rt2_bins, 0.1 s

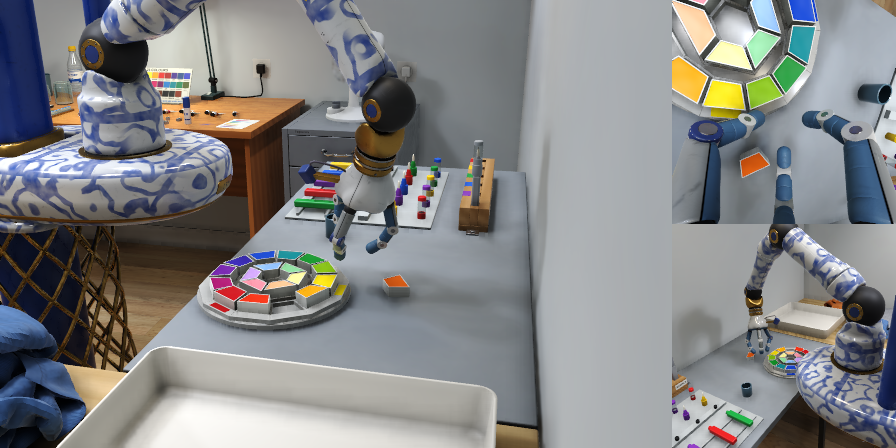R 486 -68 852, -27 26 -93, 30 94 18, 48, tips 0 -33 147, 27 16 146, -28 16 147. Base. Camera 716 -1038 1253, -24 91 -35, 97 25 -1

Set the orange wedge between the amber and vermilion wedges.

0 143 126 126 128 129 113 167 128 128 128 128 128 128 128 128 128 128 128 128
